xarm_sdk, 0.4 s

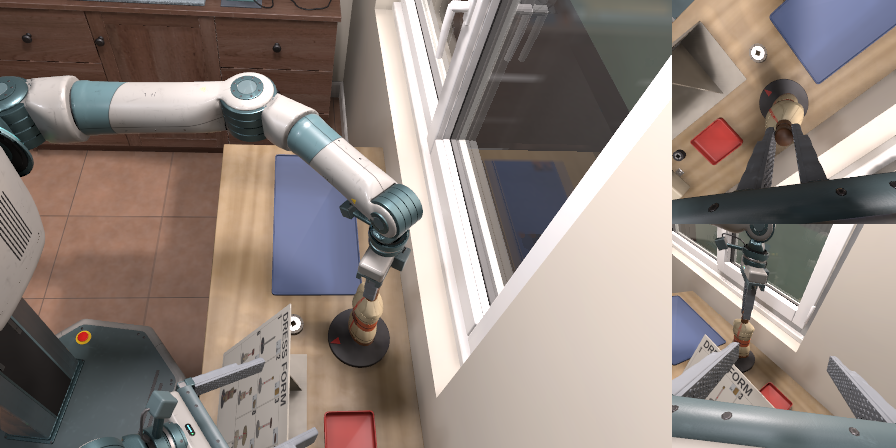R 629 -192 400, 71 56 -43, 67 -72 17, 128. L 773 97 256, 0 0 -100, 37 93 0, 24. Base. Camera 666 -423 1189, 2 58 -81, 99 9 8
right.set_servo_cartesian([629.0, -191.6, 400.2, 157.9, -62.6, 62.5])
right.set_gripper_position(850)
left.set_servo_cartesian([773.3, 96.5, 255.6, 179.9, 0.3, 158.1])
left.set_gripper_position(162)
base.move(0.0, 0.0, 0.0)

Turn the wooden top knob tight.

right.set_servo_cartesian([629.0, -191.6, 400.3, 157.8, -62.6, 62.5])
left.set_servo_cartesian([773.5, 95.9, 255.6, 179.9, 0.2, 157.4])
left.set_gripper_position(301)
base.move(-0.1, 0.1, 0.0)
